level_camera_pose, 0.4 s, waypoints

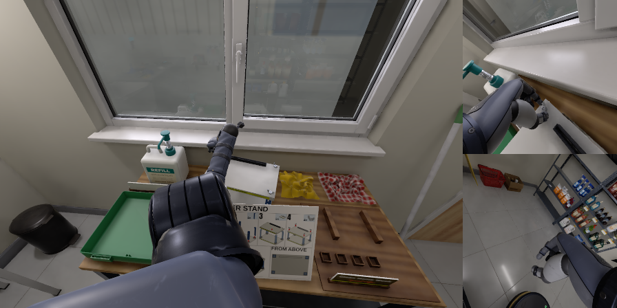R 544 489 -19, 0 100 -1, 43 -1 -90, 7, tips 15 31 125, 16 62 125, 6 44 75, -9 41 66, -21 39 59. L -66 583 726, 5 100 8, 76 1 -64, 7, tips 16 -31 125, 15 -62 125, 6 -43 74, -10 -40 66, -22 -39 59. Base. Head 72 39. Camera 796, 0 63 78, 100 0 0
R636622245500600499543499410007t500500500i500500500m500500500r500500500l500500500 L484646432505600508576501436007t500500500i500500500m500500500r500500500l500500500 B500500500 E500500

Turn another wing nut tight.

Rr500500499 L484646432498600501492501400006t498499499l500500499 E499500
